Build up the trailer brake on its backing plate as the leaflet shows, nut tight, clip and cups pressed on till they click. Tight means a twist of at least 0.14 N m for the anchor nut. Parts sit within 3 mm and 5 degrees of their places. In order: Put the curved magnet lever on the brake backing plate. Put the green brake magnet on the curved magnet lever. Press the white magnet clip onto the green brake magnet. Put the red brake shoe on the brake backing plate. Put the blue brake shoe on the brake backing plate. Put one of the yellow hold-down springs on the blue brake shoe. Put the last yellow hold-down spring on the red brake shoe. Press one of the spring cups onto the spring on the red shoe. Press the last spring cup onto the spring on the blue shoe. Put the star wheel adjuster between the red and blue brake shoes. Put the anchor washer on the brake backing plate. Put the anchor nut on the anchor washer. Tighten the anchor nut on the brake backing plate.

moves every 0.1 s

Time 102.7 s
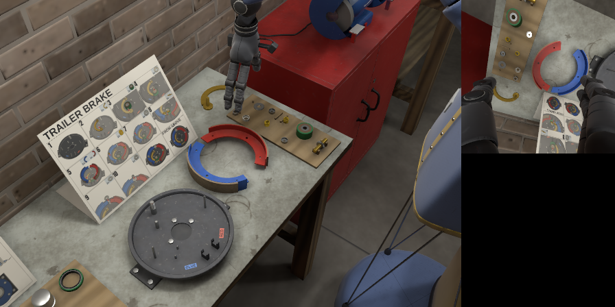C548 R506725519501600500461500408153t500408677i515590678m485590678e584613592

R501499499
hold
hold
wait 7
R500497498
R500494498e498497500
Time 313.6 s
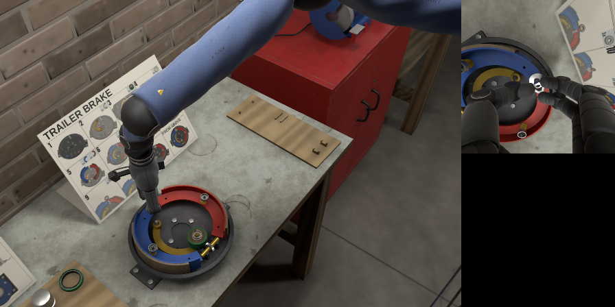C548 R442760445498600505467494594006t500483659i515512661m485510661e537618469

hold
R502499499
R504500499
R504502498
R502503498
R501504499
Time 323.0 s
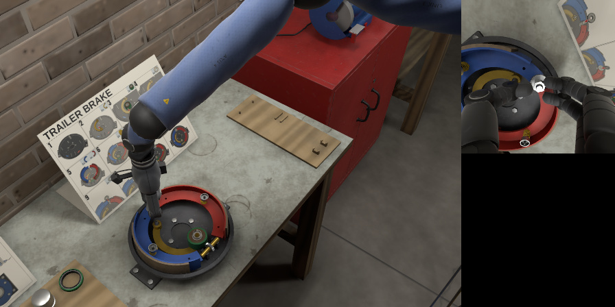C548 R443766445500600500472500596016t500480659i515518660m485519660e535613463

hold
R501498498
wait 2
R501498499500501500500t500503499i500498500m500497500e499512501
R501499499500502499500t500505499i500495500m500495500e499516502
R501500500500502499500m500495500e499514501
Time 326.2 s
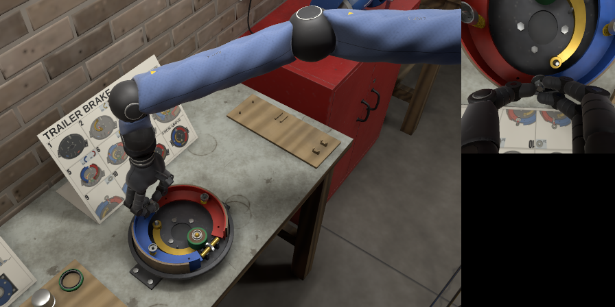C548 R443766446500600500438500422005t500485658i515517660m485509660e543658480

R502498497499547500500e498509493
R501498497499547500500
R501498497500548500500
R501498497500547500500
R500498497500547500500e497504491
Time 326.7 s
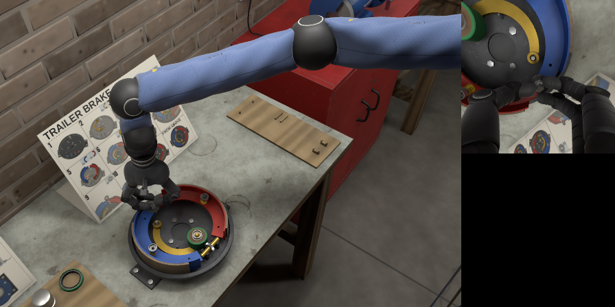C548 R443766445500600500401500510005t500485658i515516660m485509659e544663480

R500498498500537500500
R500498498500518500500
hold
hold
Rt500506497i500493497e497495495
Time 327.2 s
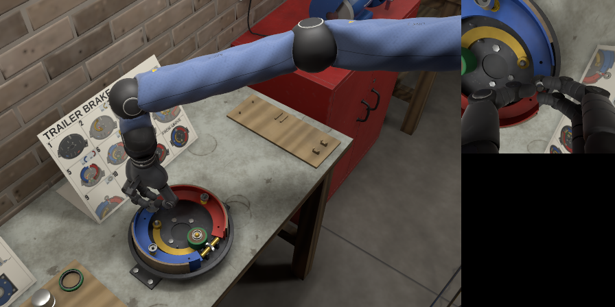C548 R444766445500600500410501544005t500485658i515516660m485508659e544664479

R500498498501497501500t500504498i500495498m500500499
R500496498501492501500t500499499i500499499m500505500
R500495498500485500500t500495500i500502499m500510500
R500494498500470500500m500510501e496489496
R501494498500457500500t500496501i500503500
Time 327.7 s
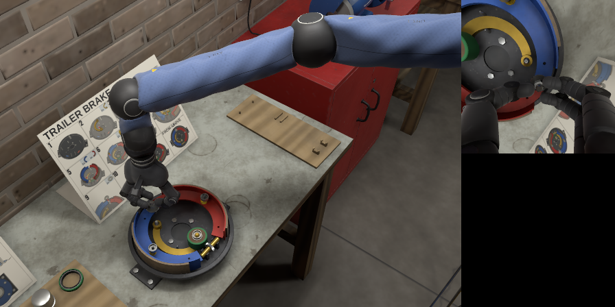C548 R443765445500600500402500518013t500481658i515517660m485516659e544660480

R501495500500452500500
R501497500501451500500
R500498500501452500500
R500498499500451500500
R501499499500451500500e496488495
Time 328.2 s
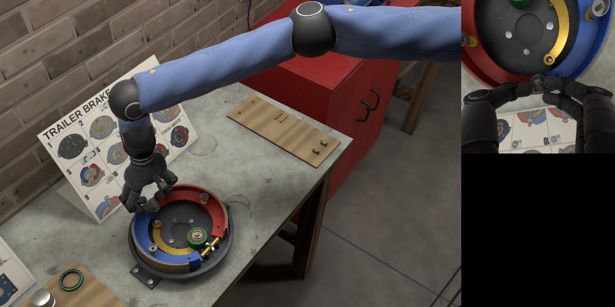C548 R443764445500600500427500432017t500480659i515519660m485519660e542654481

R500498499500450500500
R500497498500450500500
R501498498500451501500
R501498499501450501500
R501499499501451500500e494487489
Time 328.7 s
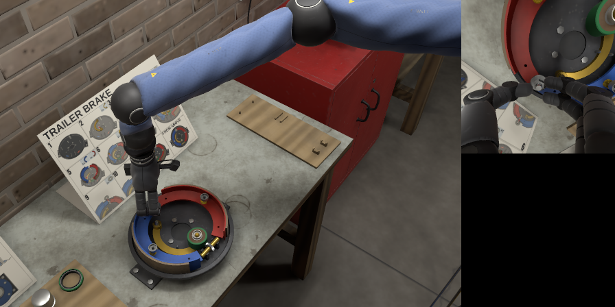C548 R443764445500600500514500401017t500480659i515519660m485519660e541646480

R500498497500449500500
R501498498500449500500
R501498499501448500500
R501498498501449501500
R501498497500448500500e495484490
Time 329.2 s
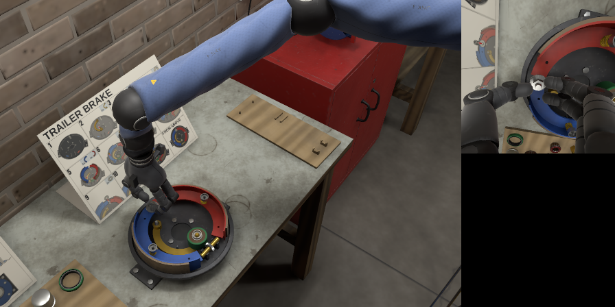C548 R442764445500600500591500458017t500480659i515519660m485519660e539637478

R502498498500448500500
R502497498500448500500
R501496499500447500500
R502499498500445500500
R502499498500444501500
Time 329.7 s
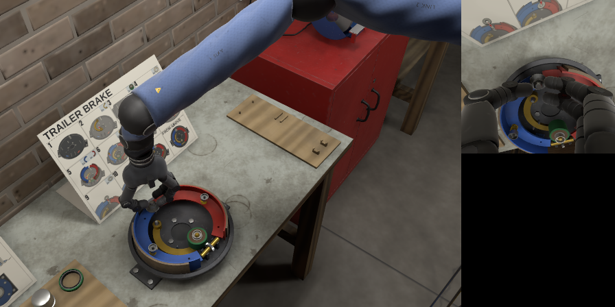C548 R443764445500600500582500557017t500480659i515519660m485519660e537626473

R502499499500443501500
R502501499500443500500
R501501498501446500500
R502502498500451501500
R502501499500459501500
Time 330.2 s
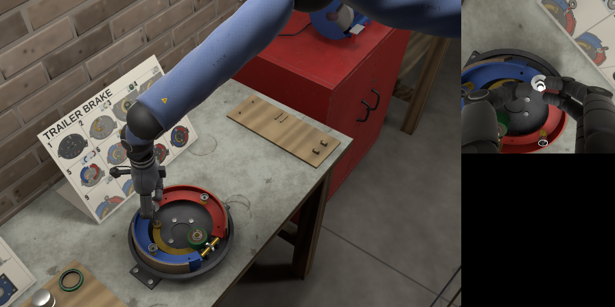C548 R443765444500600500491500600017t500480659i515519660m485519660e536615465

R502500500500479500500
hold
hold
Rt500503500i500499500m500498500e499512502
R501499499500502501500t500506500i500495500m500495500
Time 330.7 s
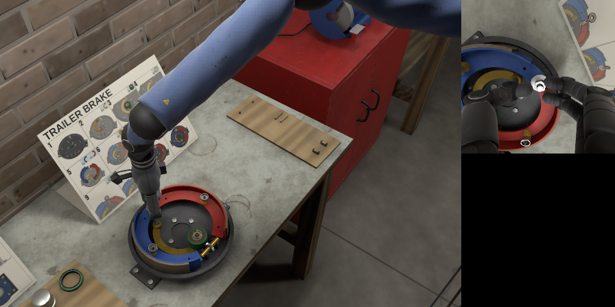C548 R443766445500600500473500596016t500480659i515519660m485518660e536615464

R501499500500503501500e500512505
R500498499500503500500t500504500i500495500m500495500e499514502
R501499499500506500500t500499500i500501500m500495500e499517503
R501500498500513500500i500501499m500495500e500521507
R501500499500531500500m500495500
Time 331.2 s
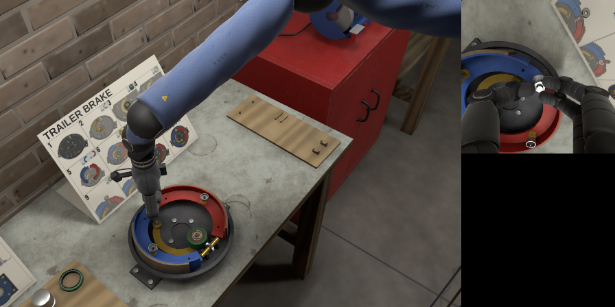C548 R443766445500600500485500599008t500484659i515516660m485511660e537619469

R500499499500549500500t500501499i500498499m500500499
R500499499500555500500t500503498i500496499m500498498
R500499498500556500500t500506497i500494499m500497498
R500499499500555499500t500507497i500494498m500496498
R500499499499554499500
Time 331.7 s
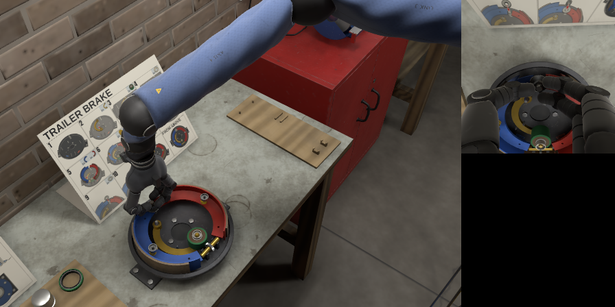C548 R443766444500600500576500565007t500484659i515516661m485510660e538631475

R501500499500549500500i500493497
R501500500500544500500t500507496m500496498
R501500500500541500500e500516497
R502499500500545500500
R502499500499550500500
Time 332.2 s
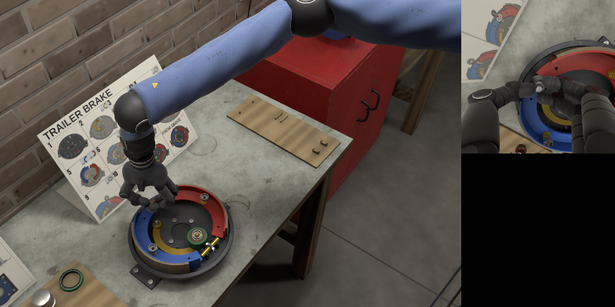C548 R442766445499600500598501481005t500484659i515515661m485508659e540640479

R502499500499551500500
R502499500500552499500e501518494
R502499500500552499500
R503499499500551500500
R503499499499549500500
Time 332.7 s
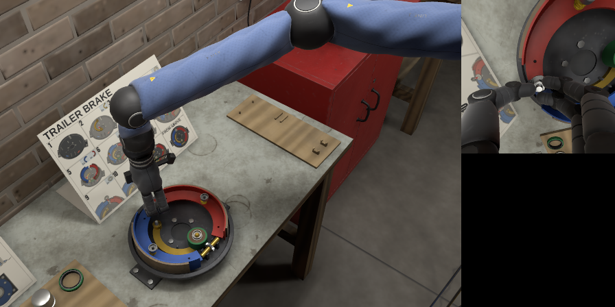C548 R442766445500600501538501408005t500484659i515515661m485508659e541649480

R503499499499550500500
R503499499500549500500e501513495
R503499498500550500500
R503499498500549500500
R503499497500548500500
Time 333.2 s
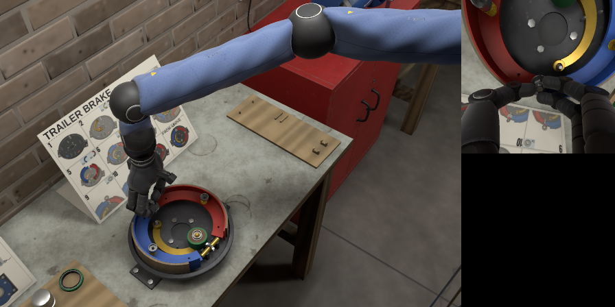C548 R443766446500600500454500411005t500485659i515516661m485508660e543656481

R502499497499548500500
R502499497499548500500
R502499497500548500500
R501499497500547500500e499509492
R501499497500546500500
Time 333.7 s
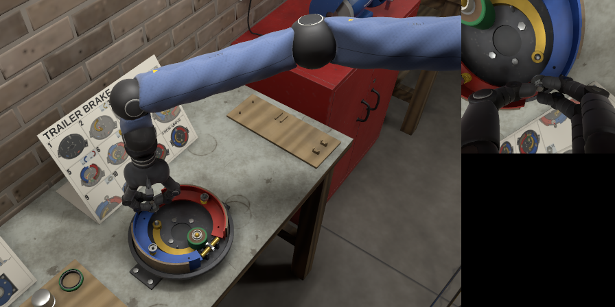C548 R443766445500600500400500493005t500485659i515516661m485508659e544663481

R501499497500546500500e498504493
R500499497500537500500
R500499498500518500500
hold
hold
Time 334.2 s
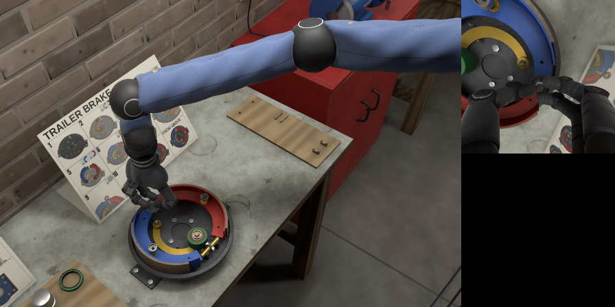C548 R444766445500600500410500544005t500485659i515516661m485508659e544664480

Ri500493496e497495495
R500498498500497501500t500505497i500494497m500499499
R500496498500492501500t500500499i500498498m500505500e495488497
R500494498500485500500t500496500i500501499m500509501e494481496
R500492498501472500500t500495500i500502499m500510501e493478495
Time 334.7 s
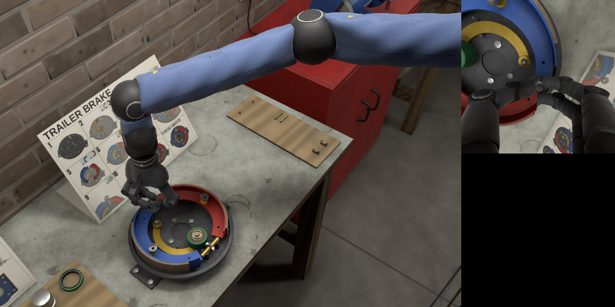C548 R443766445500600500405500533007t500484658i515515660m485511659e543659481

R500492498501459500500m500508501e494481494
R501494499500454500500m500503500
R501497500500453500500
R501499500501452500500
R500499499501452500500
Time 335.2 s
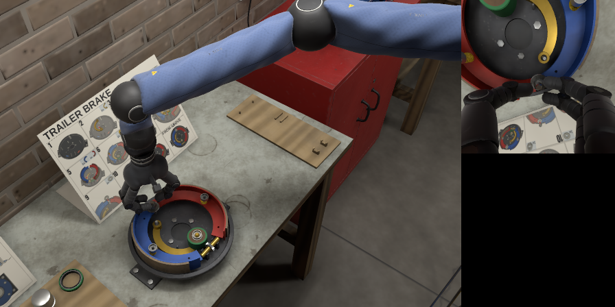C548 R443764445500600500414500450015t500480658i515518660m485518660e542650482

R500500498500451500500t500501500e495488491
R500499498500451500500
R501498499501450500500
R501499499501450500500
R500498499500450500500
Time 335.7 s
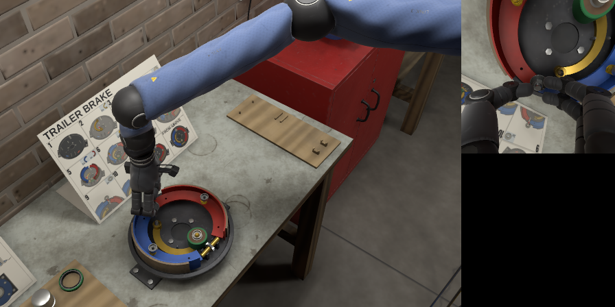C548 R443764445500600501493501400015t500481658i515518660m485518660e540642479

R501499498500452500500e496487490
R501499498500457501500
R501499498500460500500
R501499499501456500500
R501499498501451501500
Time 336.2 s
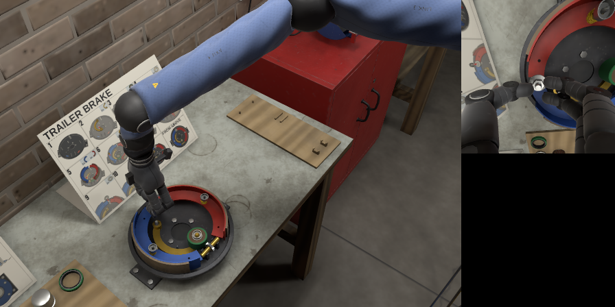C548 R442765445500600500572500430014t500481658i515518660m485518660e539634477

R501501498500447501500
R501502498500447500500
R502504498501446500500
R501504498501446500500
R501503499500460500500
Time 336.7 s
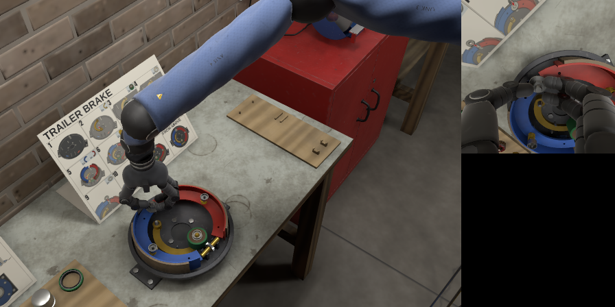C548 R442767445500600501597500526015t500481658i515518660m485518660e537626471

R501500498500482501500
R502500499
R503500499500500500500
hold
Rt500499500i500499500m500499500
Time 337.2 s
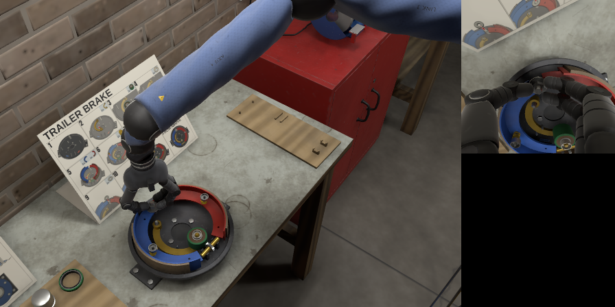C548 R442768445500600500591500541015t500481658i515518660m485518660e537624470

R501499497500501500500i500495500m500495500
R501499497500502499500
R502499498500502499500i500495500m500495500e498512497
R502500498501502500500i500501500m500495500
R501500498501505500500m500495500
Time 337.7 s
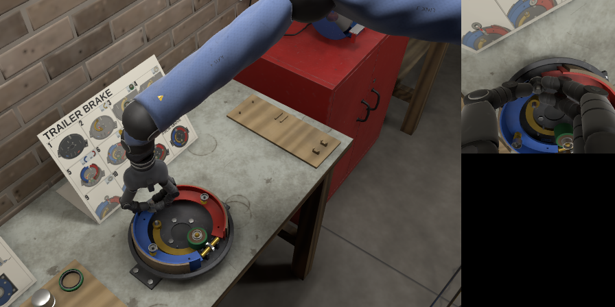C548 R443768445500600500592500538011t500480658i515515660m485512660e537626471

R501499497500509500500t500501500m500495500
R501499498500522500500t500502499i500497499m500499499
R500499499500539500500t500504498i500495498m500499498
R500499500500549500500t500505498i500494498m500499498
R501499500500551500500m500497498
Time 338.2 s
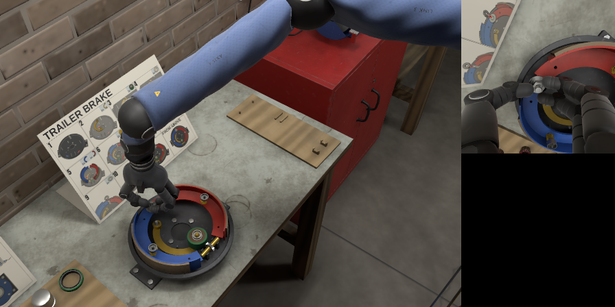C548 R442768445500600500597500476009t500481658i515515661m485509659e538632474

R501499500500551500500t500505498i500494498
R501499500500552499500i500494497
R502500500500551499500t500506498i500493497m500498500e501521497
R502500499500550500500
R503500499500551500500i500492496
